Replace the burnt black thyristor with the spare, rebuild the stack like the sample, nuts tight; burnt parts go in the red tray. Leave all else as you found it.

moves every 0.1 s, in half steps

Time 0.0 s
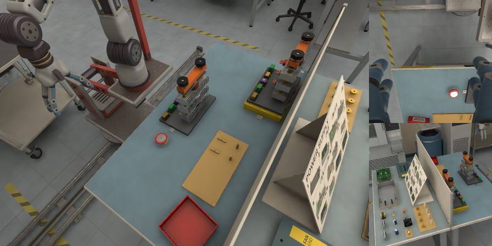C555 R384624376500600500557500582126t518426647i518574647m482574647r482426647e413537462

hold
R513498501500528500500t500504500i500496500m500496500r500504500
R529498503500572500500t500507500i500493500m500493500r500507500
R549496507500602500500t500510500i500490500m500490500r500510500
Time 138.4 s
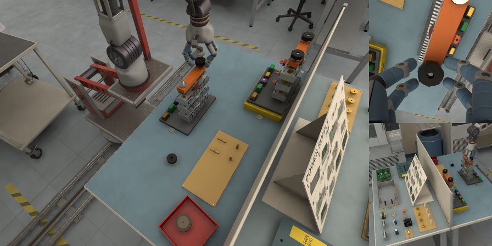C555 R501623411500600500401500516041t518472647i518529647m482528647r482472646e422537457

R500502500500386500500
R500500500500376500500
R500500500500372500500
R500500500500372500500
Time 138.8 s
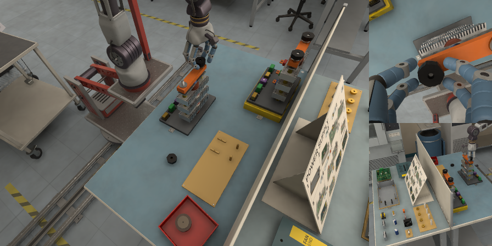C555 R501624411500600500425500434040t518472647i518528647m482528647r482472647e422537457

R500500500500372500500
R500500500500372500500
R500500500500372500500
R500500500500372500500
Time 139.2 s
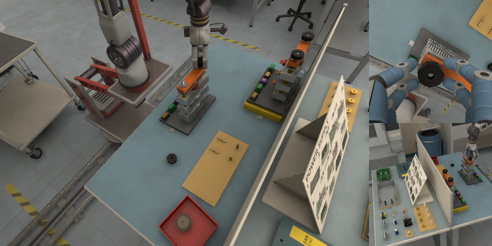C555 R501624411500600500504500400039t518472647i518528647m482528647r482472647e422537457

R500500500500374500500
R500500500500374500500
R500500500500372500500
R500500500500372500500
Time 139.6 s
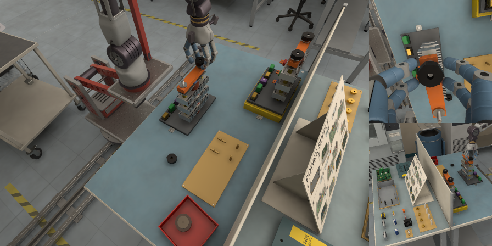C555 R501624411500600499581500441039t518472647i518528647m482528647r482472647e422537457

R500500500500372500500
R500500500500372500500
R500500500500372500500
R500500500500372500500
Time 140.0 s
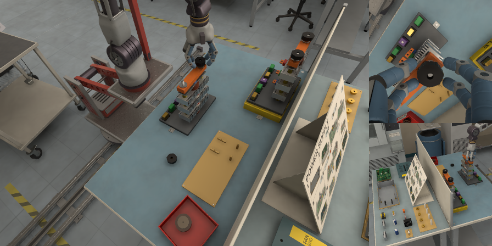C555 R501624411500600500596500526039t518472647i518528647m482528647r482472647e422537457

R500500500500374500500
R500500500500374500500
R500500500500372500500
R500500500500372500500t500501500i500499500m500499500
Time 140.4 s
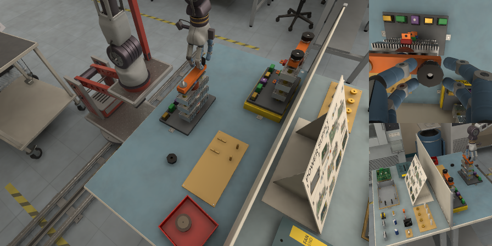C555 R501624411500600500540500592039t518472647i518528647m482528647r482472647e422537457

R500500500500372500500t500504500i500496500m500496500r500504500
R500500500500372500500t500508500i500492500m500492500r500508500
R500500500500404500500i500490500m500489500r500511500
R500500500500452500500t500506500i500495500m500494500r500505500
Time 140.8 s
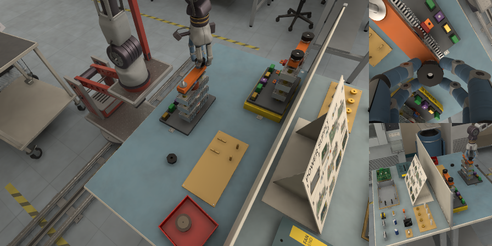C555 R501624411500600500466500594025t518480647i518520647m482520647r482480647e422537457

R500500500500518500500t500505500i500494500m500495500r500505500
R500500500500578500500t500507497i500490496m500490496r500510496
R500500500500616500500t500518492i500474488m500474488r500525488
R500500500500626500500t500526486i500464479m500464479r500535480
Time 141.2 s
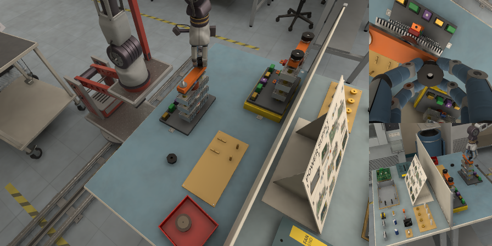C555 R501624411500600500521500598017t519483646i518516645m482515646r482485645e422537457

R500498500500628500500t500523489i500470484m500469483r500529485
R498498499500628500500i500472485m500471484r500527486
R498496499500628500500i500471485m500471484r500527486
R497496501500628500500
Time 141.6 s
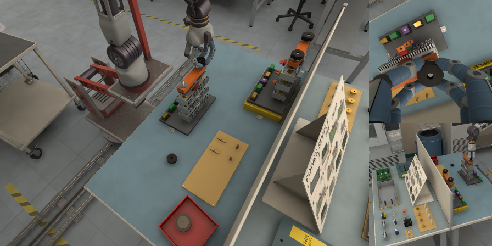C555 R501624411500600500589500545015t520484645i518515645m482515645r482486645e422537457

R499496502502628501500
R499496502502628501500
R499496502500628500500t499520490i500472486m500472485r500526487
R499496502500628500500i500473486r500525487
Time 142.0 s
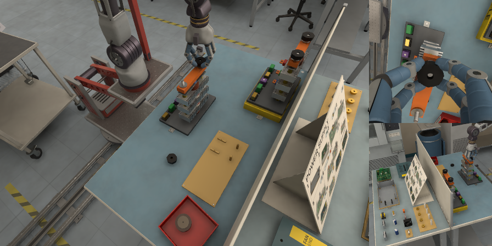C555 R501624411500600499591500458015t520484645i518515645m482515645r482486645e422537457

R499496502500628500500
R499496502500628500500r500525488
R501496503500628500500
R501496503501628498500
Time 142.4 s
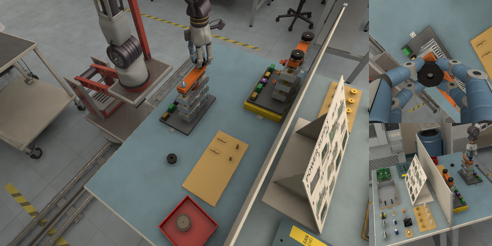C555 R501624411500600499524500403015t520484645i518515645m482515645r482486645e422537457

R501496503501628498500
R502496501500628500500
R502496501500628500500
R502496501500628500500
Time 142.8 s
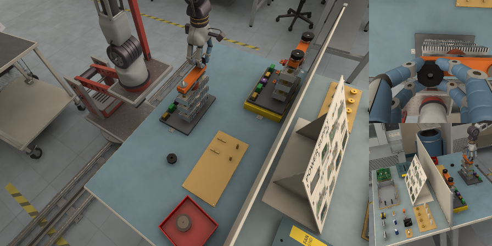C555 R501624411500600500439499421015t520484645i518515645m482515645r482486645e422537457

R502496501501628498500
R502496501501628498500t499519491i501474487m501473486r501524489
R502496501500628500500t499509496i500487495m500486494r500512495
R502498501500628500500t500499500i500499500m500499500r500501500
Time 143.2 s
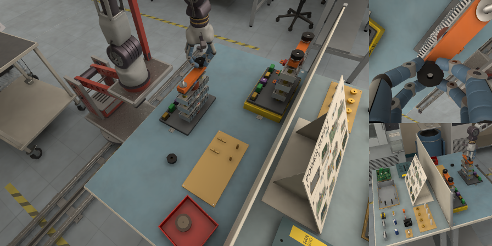C555 R501624411500600500400500498016t520484645i518516645m482515646r482486645e422537457

R503498499500596500500i500501500m500501500r500499500
R500498500500548500500
Rt500500499i500500499m500500499r500500499
Rt500499500i500500499m500500499r500499500
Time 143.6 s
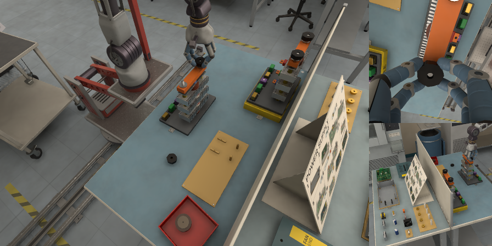C555 R501624411500600500405500530020t520482645i518518645m482517646r482484645e422537457

R500498500500500500500t500495500i500505500m500505500r500495500
Rt499489501i500510501m500511501r500489501
Ri500511501m500512501r500487501
R500500500500498500500t499495501i500507501m500507501r500491501
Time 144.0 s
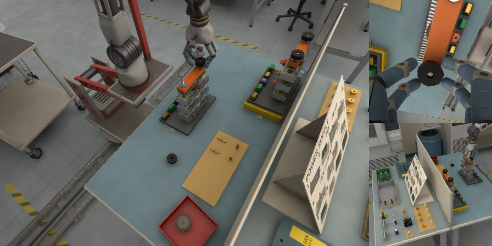C555 R501624411500600500405500530039t519472646i518527646m482527646r482473646e422537457

R500502500500464500500i500502500r500497500
R500502500500416500500
R500500500500384500500r500501500
R500500500500374500500
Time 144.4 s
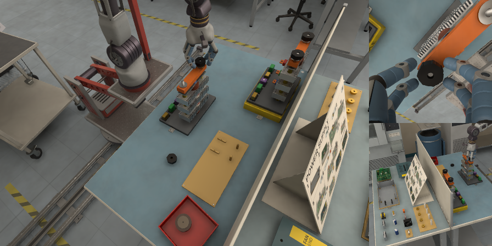C555 R501624411500600500404500472040t519472647i518528646m482528647r482472646e422537457

R500500500498372499500
R500500500498372499500
R500498500500372500500
R500500500500372500500
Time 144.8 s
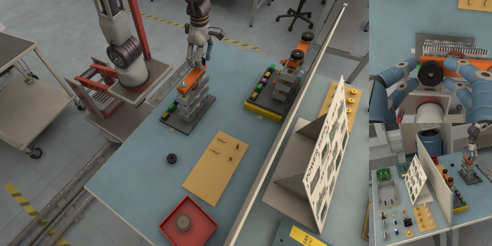C555 R501624411500600500463500407040t519472647i518528646m482528647r482472646e422537457

R500500500500374500500
R500500500500374500500
R501500498500372500500
R500500500500372500500
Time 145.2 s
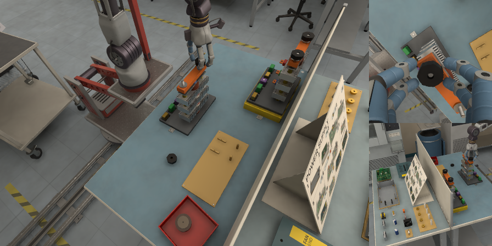C555 R501624411500600500549499413040t519472647i518528646m482528647r482472646e422537457

R500500500500372500500
R500500500500372500500
R500500500500372500500
R500500500500374500500
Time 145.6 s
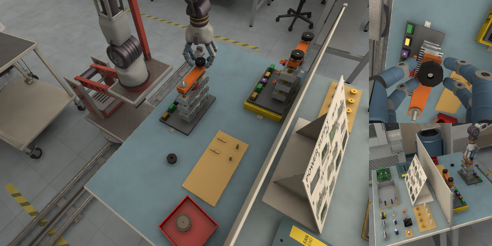C555 R501624411500600500599500484040t519472647i518528646m482528647r482472646e422537457

R500500500500374500500
R500500500500372500500
R500500500500372500500
R500500500500372500500
